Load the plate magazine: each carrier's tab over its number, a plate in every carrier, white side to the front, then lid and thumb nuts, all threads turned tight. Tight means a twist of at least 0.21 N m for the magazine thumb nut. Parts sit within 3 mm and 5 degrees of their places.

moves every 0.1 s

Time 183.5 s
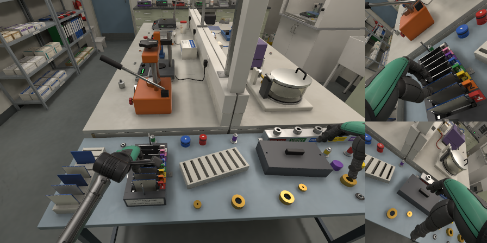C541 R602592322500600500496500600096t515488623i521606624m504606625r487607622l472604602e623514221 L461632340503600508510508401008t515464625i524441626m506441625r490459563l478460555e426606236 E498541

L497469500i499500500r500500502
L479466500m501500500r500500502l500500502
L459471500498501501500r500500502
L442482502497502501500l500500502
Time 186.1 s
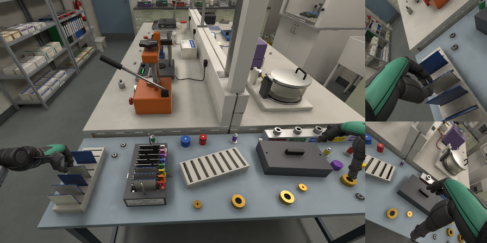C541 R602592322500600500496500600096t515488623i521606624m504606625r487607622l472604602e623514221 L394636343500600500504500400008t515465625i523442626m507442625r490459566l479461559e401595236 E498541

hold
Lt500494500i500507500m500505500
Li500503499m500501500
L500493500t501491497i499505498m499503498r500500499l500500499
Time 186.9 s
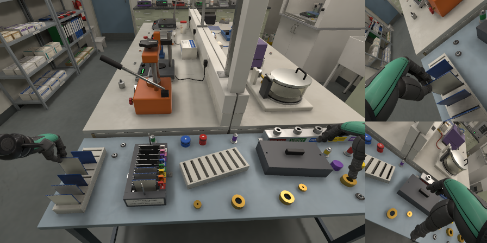C541 R602592322500600500496500600096t515488623i521606624m504606625r487607622l472604602e623514221 L394620343500600500504500400000t515459624i524448626m507447624r490459562l479460556e398592237 E498541

L501436499t503480492l501499498
L514443500500499501500m499510496r500500497l500500498
L537463502
L557484503501499501500r500499497l500500498
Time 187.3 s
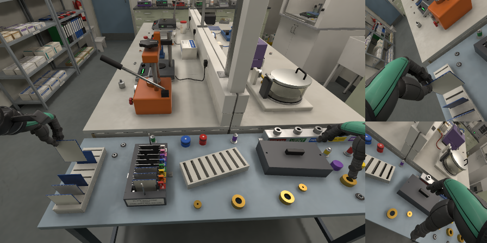C541 R602592322500600500496500600096t515488623i521606624m504606625r487607622l472604602e623514221 L404601343499600501505501400000t515459624i525448625m506447625r490460559l479460553e395588243 E498541

L567495503501499501500
L570499503501499501500e523512518
L570500503502499501500r499499498l500499499
L570500503502499501500
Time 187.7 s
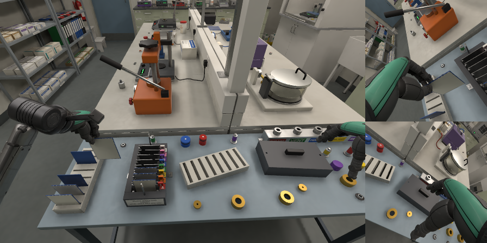C541 R602593322500600500496500600096t515488623i521606624m504606625r487607622l472604602e623514221 L433600344497600503507504400000t515459624i525448625m506447625r490458557l479459552e403593250 E498541

L570501503501499501500
L565505503501499501500
L556513503502499501500
L540521502
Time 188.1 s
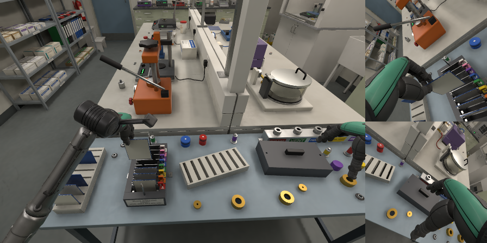C541 R602593322500600500496500600096t515488623i521606624m504606625r487607622l472604602e623514221 L458604345494600505508506401000t515459624i525448625m506447625r490458556l478459551e416597258 E498541

L520527501
L505524500
hold
L499503500
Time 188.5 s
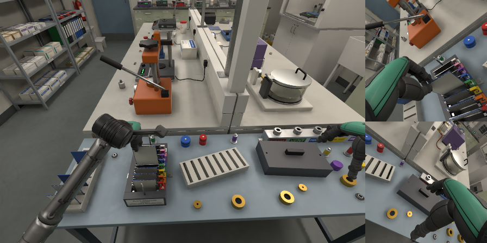C541 R602593322500600500496500600096t515488623i521606624m504606625r487607622l472604602e623514221 L461611345495600505508506401000t515459624i525448625m506447625r490458556l478459551e419599256 E498541

hold
L500500500
L500500500500500502500
L501501499501500506500
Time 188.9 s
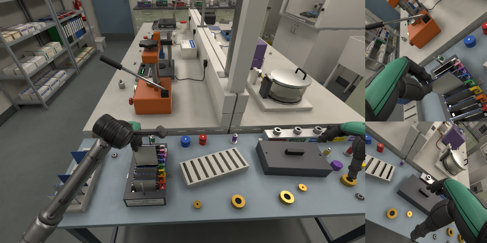C541 R602593322500600500496500600096t515488623i521606624m504606625r487607622l472604602e623514221 L461612345493600506508506401000t515459624i525448625m506447625r490458556l478459551e419599256 E498541

L501503499502500508500
L501504500502500507500i496511496m499510495r500499499l500499499
L501503500501500505500
hold
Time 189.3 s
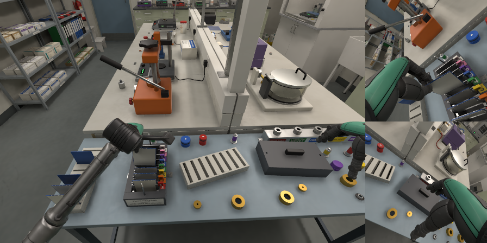C541 R602593322500600500496500600096t515488623i521606624m504606625r487607622l472604602e623514221 L461613345484598508507509401000t515460624i524449626m507448625r490457556l478458551e419598257 E498541

L501502500500500501500
L500505500
L500506502500499500500
L499504504500498500500
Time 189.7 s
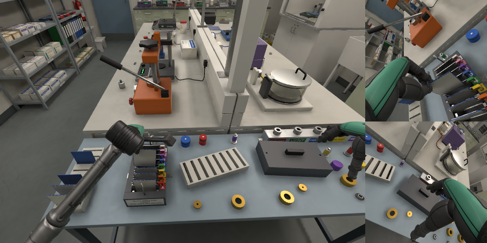C541 R602593322500600500496500600096t515488623i521606624m504606625r487607622l472604602e623514221 L462615346483598508508509401000t515460624i524449626m507448625r490457555l478458551e419599257 E498541

L500503505500498500500
L500505503
L502505501500500500500
L505503500500502500500
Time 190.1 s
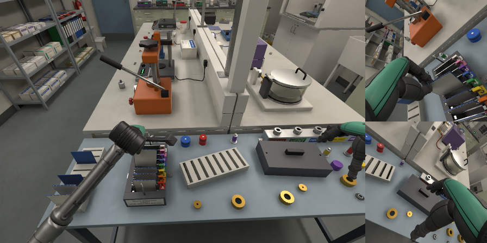C541 R602593322500600500496500600096t515488623i521606624m504606625r487607622l472604602e623514221 L462617347483598507509509401000t515460624i524449626m507448625r490457555l478458551e420599257 E498541

L505502500500503499500
L502504500500503498500
L497507499500501497500
L492508498500499495500
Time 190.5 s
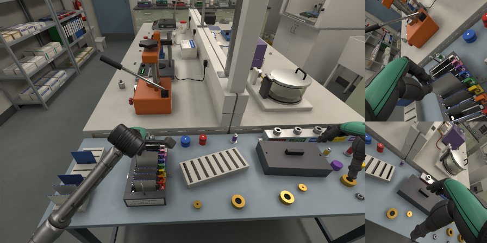C541 R602593322500600500496500600096t515488623i521606624m504606625r487607622l472604602e623514221 L462619347486599508507509401000t515460624i524449626m507448625r490457555l478458551e420599256 E498541

L492505498501499495500
hold
hold
hold
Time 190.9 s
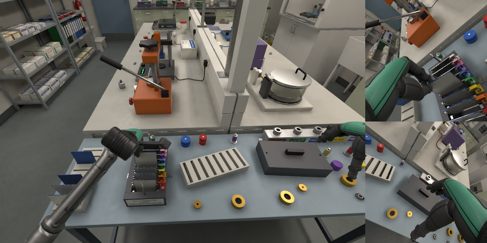C541 R602593322500600500496500600096t515488623i521606624m504606625r487607622l472604602e623514221 L461620346490599508508509401000t515460624i524449626m507448625r490457555l478458551e418600253 E498541

L499511500500499499500
L498522500500499497500
L498529499
L498529499
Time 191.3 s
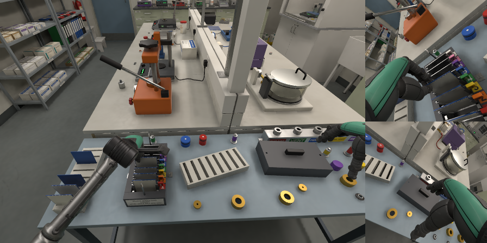C541 R602593322500600500496500600096t515488623i521606624m504606625r487607622l472604602e623514221 L461629346492599508509509401000t515460624i524449626m507448625r490457555l478458551e418600250 E498541

L500524499
L500516500
L500508500
hold
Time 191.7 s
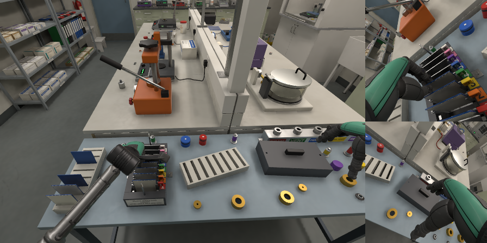C541 R602593322500600500496500600096t515488623i521606624m504606625r487607622l472604602e623514221 L460635346492599508509509401000t515460624i524449626m507448625r490457555l478458551e418601248 E498541

hold
Lt503484494i497509496m499507496
L500500501t501495499i499503499m500503499
Lt500501500i500499500m500499500
Lt500501500i500498500
Lt500501500i500498500m500498500
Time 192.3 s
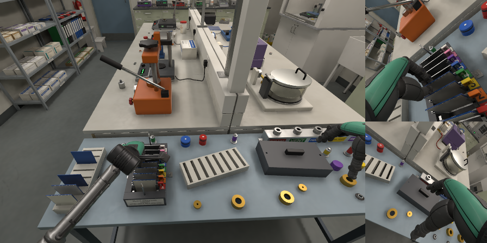C541 R602593322500600500496500600096t515488623i521606624m504606625r487607622l472604602e623514221 L460635346492599508509509401000t515462625i524447626m507446625r490457555l478458551e418601248 E498541

Lt500502500i500498500m500497500
Lt500504500i500494500m500495500r500501502l500501501
Ll501503503
Lt500502500r500500505l501503506
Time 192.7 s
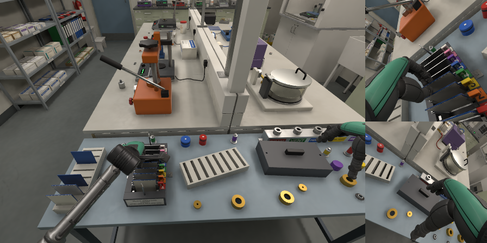C541 R602593322500600500496500600096t515488623i521606624m504606625r487607622l472604602e623514221 L461635346492599508509509401008t515465625i524442626m507442625r490458557l478459552e418601248 E498541

Lr500501504l501501504
L500499500r500501507l500500502
L500496500l500500502e496498502
L500491500r500501504
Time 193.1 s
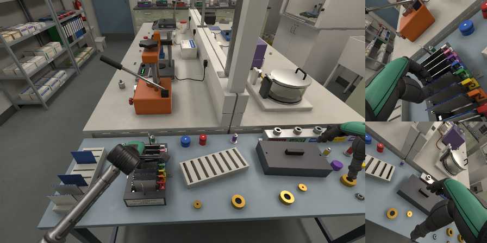C541 R602593322500600500496500600096t515488623i521606624m504606625r487607622l472604602e623514221 L461634346492599508509509401010t515466625i524441626m507441625r490459564l478461556e418601249 E498541

L499478500
L496467498l501500502
L479466492499501499500
L458473485
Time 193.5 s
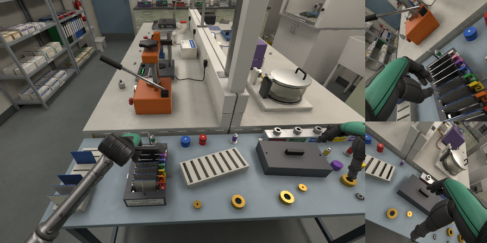C541 R602593322500600500496500600096t515488623i521606624m504606625r487607622l472604602e623514221 L457623345493599508509509401010t515466625i524441626m507441625r490460566l479461559e414599249 E498541

L441485480498501498500l500500501
L434494477497502498500
L432499477497502498500
L433500478497502498500
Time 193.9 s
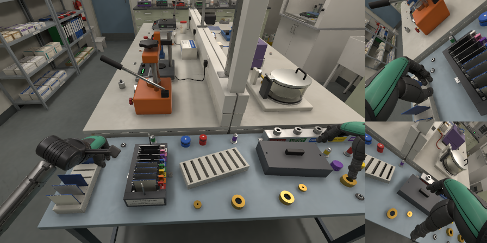C541 R602593322500600500496500600096t515488623i521606624m504606625r487607622l472604602e623514221 L431619336496600505507505400010t515466625i524441626m507441625r490460566l478461559e397592236 E498541

L434500478497501498500
L435500479497501498500
L439505480497501498500
L447512483498501498500
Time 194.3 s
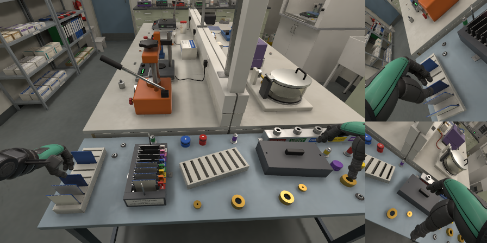C541 R602593322500600500496500600096t515488623i521606624m504606625r487607622l472604602e623514221 L404620327499600501505501400010t515466625i524441626m507441625r490460566l478461559e386580220 E498541

L466522489
L485527496
L497519500
L501507501
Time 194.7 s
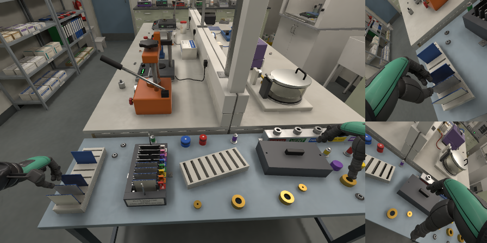C541 R602593322500600500496500600096t515488623i521606624m504606625r487607622l472604602e623514221 L394629324500600500504500400010t515466625i524441626m507441625r490460566l478461559e387580216 E498541

hold
hold
L499507500
L497514500
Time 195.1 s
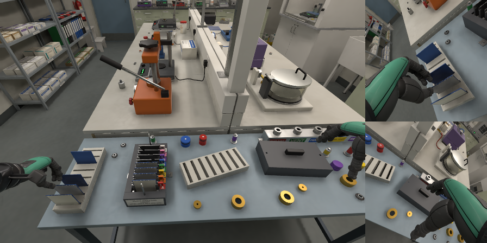C541 R602593322500600500496500600096t515488623i521606624m504606625r487607622l472604602e623514221 L394631325500600500505500400010t515466625i524441626m507441625r490460566l478461559e387580216 E498541

L498516500
L499514500
L500508500
hold
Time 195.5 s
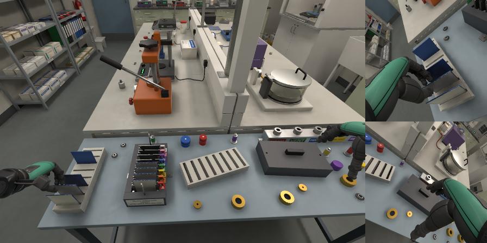C541 R602593322500600500496500600096t515488623i521606624m504606625r487607622l472604602e623514221 L394636325500600500504500400010t515466625i524441626m507441625r490460566l478461559e388582216 E498541

hold
hold
L500500500t500496500i499504500m499503500
Lt500494500i499507500m499505500
Lt500494500m500505500
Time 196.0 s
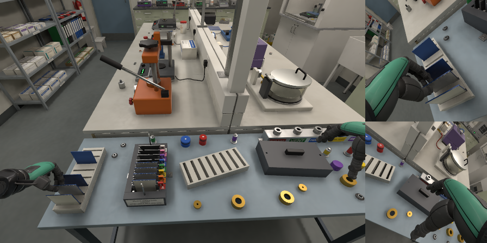C541 R602593322500600500496500600096t515488623i521606624m504606625r487607622l472604602e623514221 L394636324500600500504500400002t515462625i524445626m506444625r490460566l478461559e389582216 E498541

L500500500t500494499i500506499m500505500
L500498500m500501499
L500488500t501488495i499506497m499504497r500499498l501500498
L500476500t502481492i497509496m499507496r500500497
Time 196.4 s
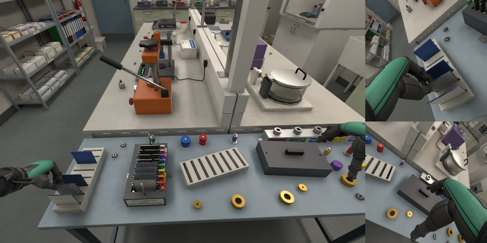C541 R602593322500600500496500600096t515488623i521606624m504606625r487607622l472604602e623514221 L394633324500600500505500400000t515459624i524447626m506446625r490460565l479461558e388581216 E498541

L500463500t502479491i497511495m499508495l501500497
L500454499t502481492m500508496r500500497
L501444500r500500497l501500498
L504440501r500500497l500500498
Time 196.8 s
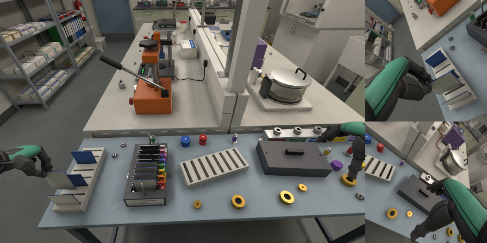C541 R602593322500600500496500600096t515488623i521606624m504606625r487607622l472604602e623514221 L394613325500600501505501400000t515459624i524448625m506446625r490460561l479461556e384577217 E498541

L517450506500500501500r500500497l500500498
L533466513
L548482519501499502500r500499497l500499498
L556494523501499502500
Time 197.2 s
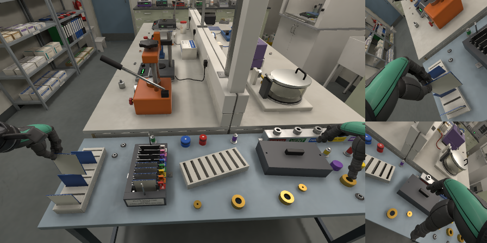C541 R602593322500600500496500600096t515488623i521606624m504606625r487607622l472604602e623514221 L409600331497600501505501400000t515459624i524448625m507446625r490460558l479460553e380572227 E498541

L559500524502499502500e507509548
L560501525502499502500t503481493r500499499l500499498e522524551
L562500525502499502500
L562499525502499502500
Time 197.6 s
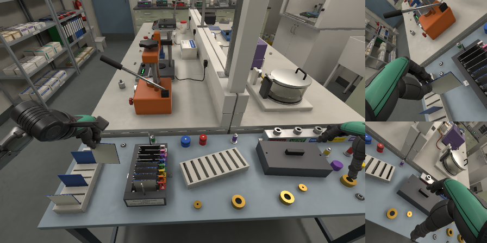C541 R602593322500600500496500600096t515488623i521606624m504606625r487607622l472604602e623514221 L435600341494600503507504400000t515458624i524448625m507446625r490459557l478459551e387579248 E498541

L562500524502499502500t503481492r499499499l500499500
L560501523502499502500
L551509520502500502500
L540519516502500501500
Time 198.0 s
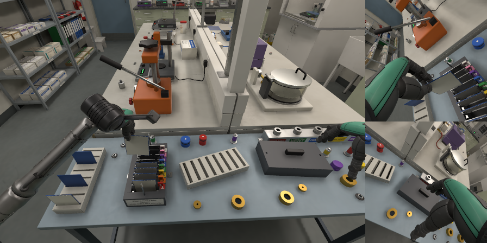C541 R602593322500600500496500600096t515488623i521606624m504606625r487607622l472604602e623514221 L458603350490599505507506400000t515458624i524447625m507446625r490458556l478458551e405586266 E498541

L522526509
L508527502
L500518499
hold
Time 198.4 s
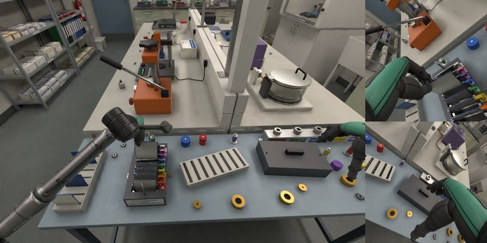C541 R602593322500600500496500600096t515488623i521606624m504606625r487607622l472604602e623514221 L462612351490599506508507401000t515458624i524447625m507446625r490458556l478458551e410589266 E498541

hold
hold
L498503500500498500500
L497507500500497499500
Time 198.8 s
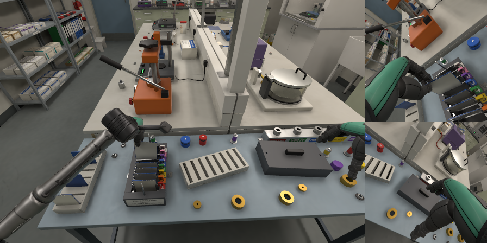C541 R602593322500600500496500600096t515488623i521606624m504606625r487607622l472604602e623514221 L462613351491599506509507401000t515458624i524447625m507446625r490458556l478458551e409589266 E498541

L498508500
L499507500500499500500
L499505503500498500500
L500503505500498500500
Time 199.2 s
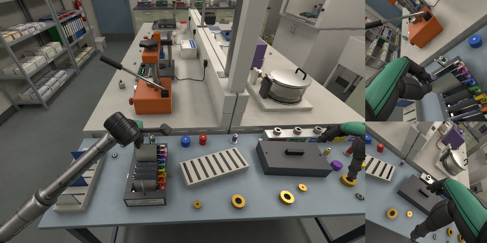C541 R602593322500600500496500600096t515488623i521606624m504606625r487607622l472604602e623514221 L461615352491599506512507401000t515458624i524447625m507446625r490458556l478458551e410590265 E498541

L500503504500498500500
L501505502
L504505501500501500500
L506503500500503500500
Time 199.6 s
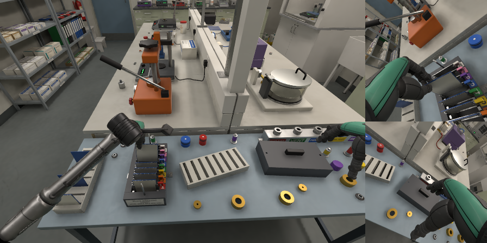C541 R602593322500600500496500600096t515488623i521606624m504606625r487607622l472604602e623514221 L462617353491599505512506401000t515458624i524448625m507446625r490458556l478458551e411591265 E498541

L503503500500503499500
L499505500500502498500
L494507499500501496500
L492507497500499494500
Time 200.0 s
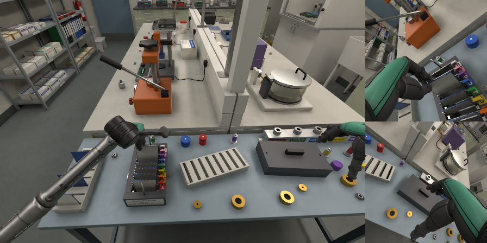C541 R602593322500600500496500600096t515488623i521606624m504606625r487607622l472604602e623514221 L461620352495600505510506401000t515458624i524447625m507446625r490458556l478458551e410591264 E498541

L494504498
L498501499501499498500
L500500500
L500500500500500500500
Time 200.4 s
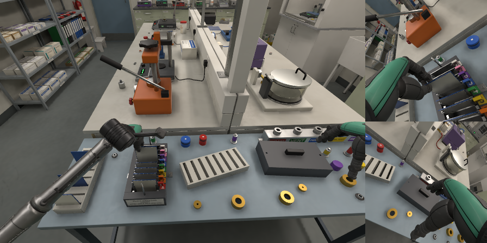C541 R602593322500600500496500600096t515488623i521606624m504606625r487607622l472604602e623514221 L461620352498600506511506401000t515458624i524447625m507446625r490458556l478458551e409591262 E498541

L500502500
L499510499500501499500
L498521499501501498500e495502492
L498528499
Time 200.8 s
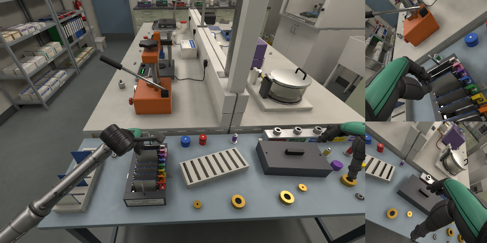C541 R602593322500600500496500600096t515488623i521606624m504606625r487607622l472604602e623514221 L460626352500600507510507401000t515458624i524447625m507446625r490458556l478458551e408592260 E498541

L499529499
L500523500t504481492m499509495r500499499
L501516500
L501507500
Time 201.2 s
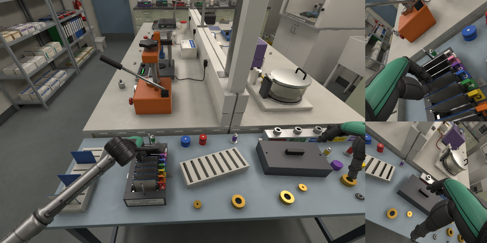C541 R602593322500600500496500600096t515488623i521606624m504606625r487607622l472604602e623514221 L460635352500600507510507401000t515458624i524447625m507446625r490457556l478458551e409593258 E498541

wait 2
Lt503486495i497509497m499507497
Lt501495498i499503499m500502499
L500500501t500501500i500499500m500499500
Lt500501500m500499500
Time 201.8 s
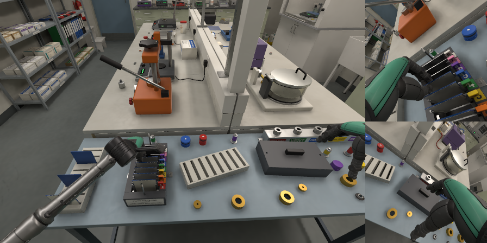C541 R602593322500600500496500600096t515488623i521606624m504606625r487607622l472604602e623514221 L460635352500600507510507401000t515460624i524446626m507445625r490457556l478458551e409593258 E498541

Lt500501500i500498500m500498500
Lt500502500i500498500m500498500
Lt500504500i500496500m500496500
Lm500497500r500500501
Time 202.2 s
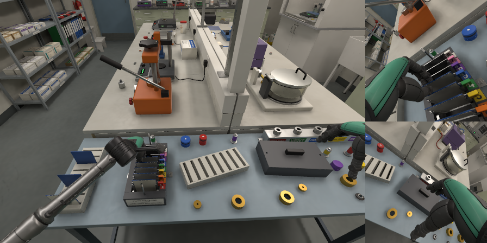C541 R602593322500600500496500600096t515488623i521606624m504606625r487607622l472604602e623514221 L460635352500600507510507401005t515463624i524443626m507442625r490457556l478458551e409593258 E498541

Lm500499500r500501502l500500503
hold
L500499500r500501502l500501501
L500498500r500500502l500501501
